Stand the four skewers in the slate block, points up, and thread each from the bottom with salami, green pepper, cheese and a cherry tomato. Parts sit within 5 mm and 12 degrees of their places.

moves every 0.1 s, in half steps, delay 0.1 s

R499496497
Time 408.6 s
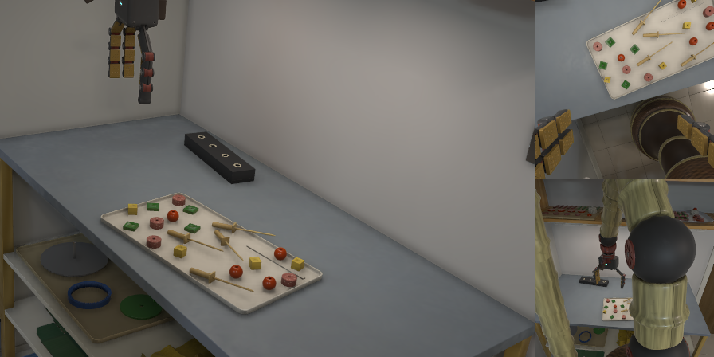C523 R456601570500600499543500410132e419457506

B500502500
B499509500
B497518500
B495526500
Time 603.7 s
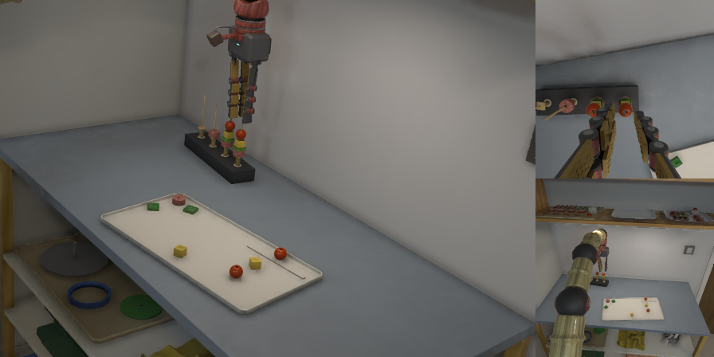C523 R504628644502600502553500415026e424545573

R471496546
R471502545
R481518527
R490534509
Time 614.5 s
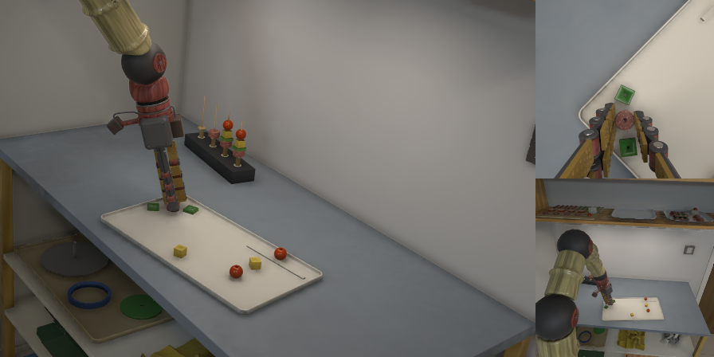C523 R475662593526597501505500400025e401518547

hold
R499488497
R501478498
R500458500
R500446504
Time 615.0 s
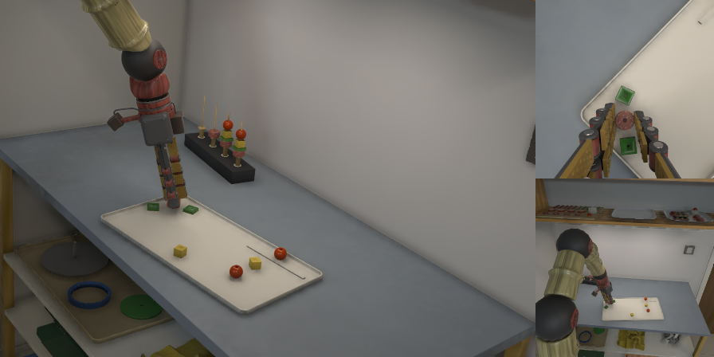C523 R475658593526597501505500400025e399516546

R500440515
R501448524
R501460524
R502474516
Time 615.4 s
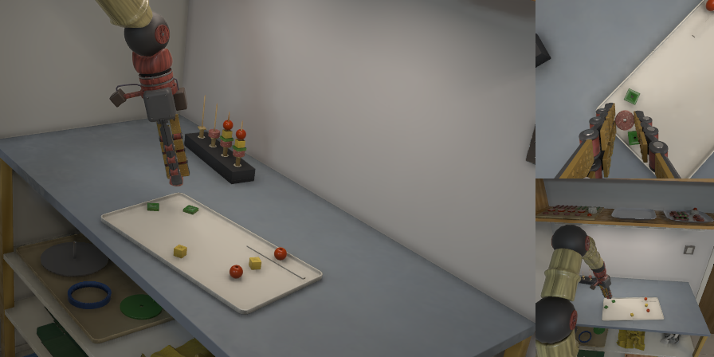C523 R475647598526597501505500400025e396512545

R500488504
hold
hold
R500494506
R500490517
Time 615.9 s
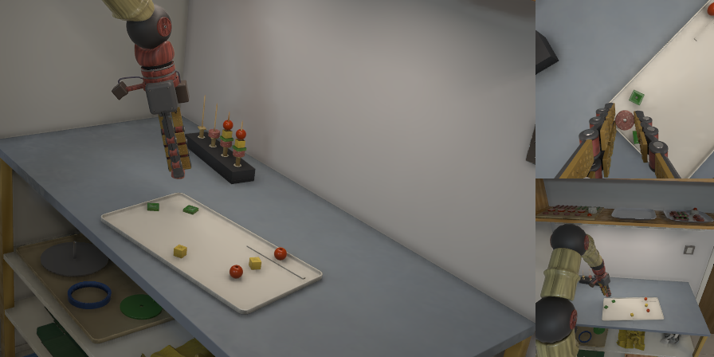C523 R475646599526597501505500400025e396512546

R500484537
R504478555
R505474575500502500500
R506470588
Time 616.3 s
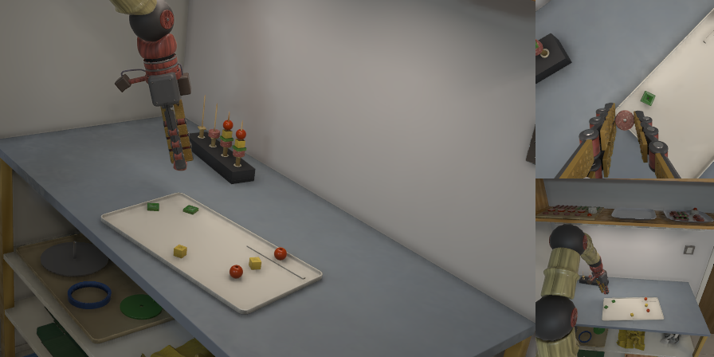C523 R476643609526597501504499400025e397514551

R507466595
R506466597501500498500
R506466597
R506464597
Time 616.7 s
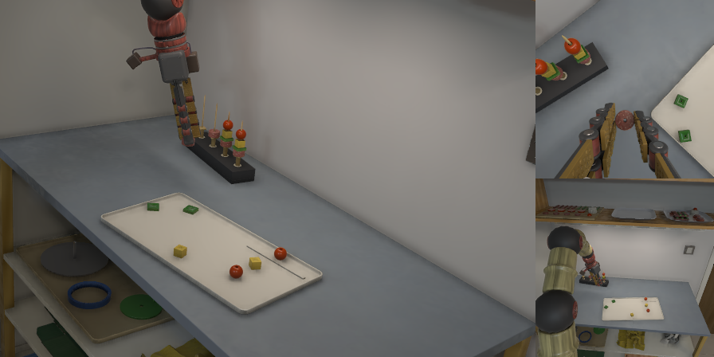C523 R478637629526597500503499400025e399520562

R506464599
R506466597501502498500
R506466597
R505466597503500499500
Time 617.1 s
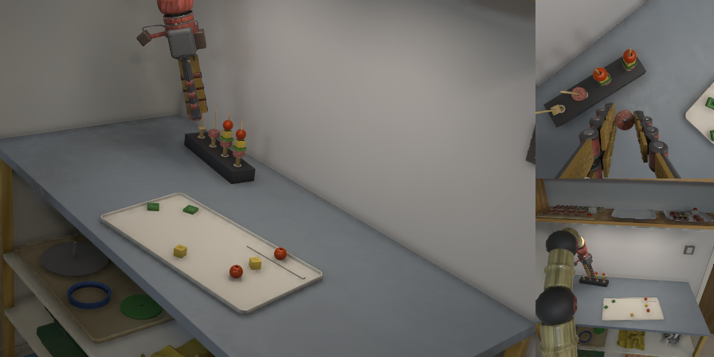C523 R479630651526596499502498400025e401528574

R505466597
R504468592
R505472579
R505476564
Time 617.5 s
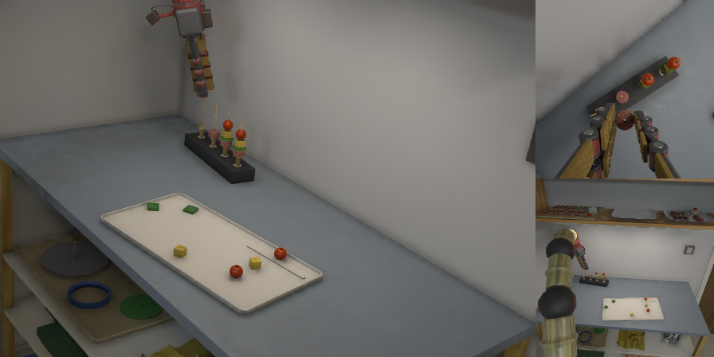C523 R481624672526596499502499400025e404542587

R503482542504500501500
R502488522
R501492507
R498494499
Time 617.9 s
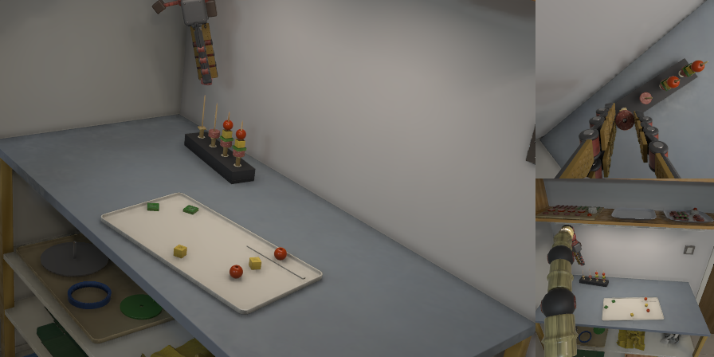C523 R482621681526597501502500400025e406549591

hold
hold
hold
R500506496
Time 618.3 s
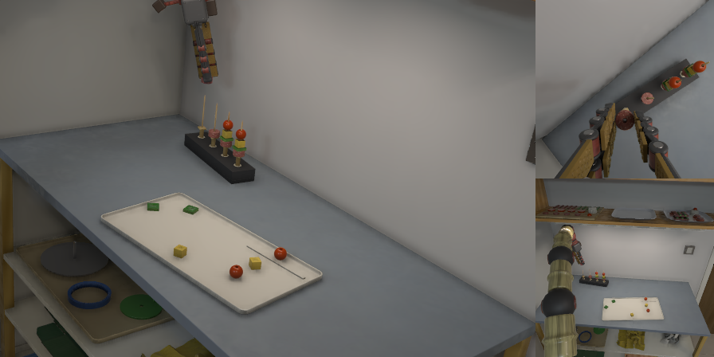C523 R481621681526597501502500400025e406549591

R498514495
R496524494
R497526497
R497524497
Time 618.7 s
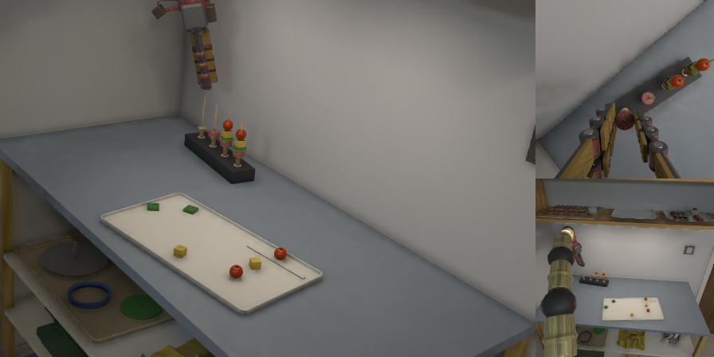C523 R481626681526597501502500400025e406550592

R497520497
R499518497
R500522496
R498542495
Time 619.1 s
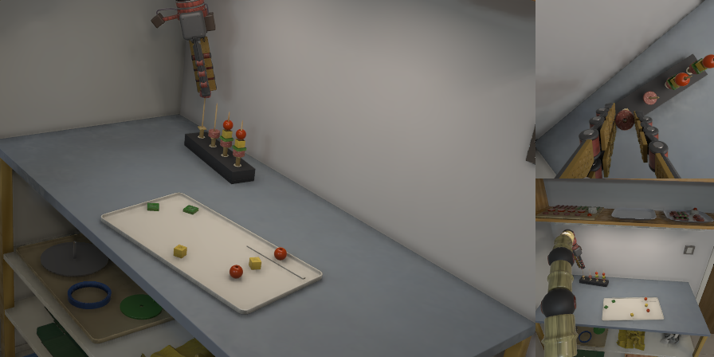C523 R481631681526597501502500400025e406551592

R498560495
R500570496
R500570496
R500560496
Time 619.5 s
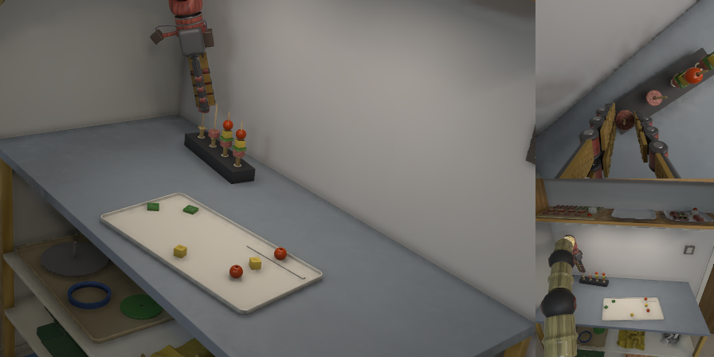C523 R481642681526597501502500400025e407555593

R498548495
R498534495
R498524495498500499510
hold
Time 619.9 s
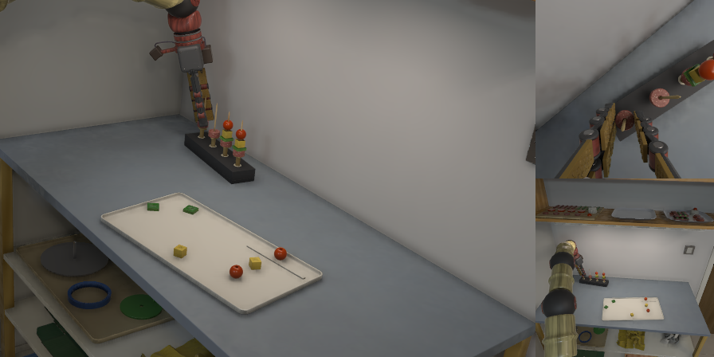C523 R481649681526596501502500400025e407558594

R498502495
R499498493
R500490496
hold
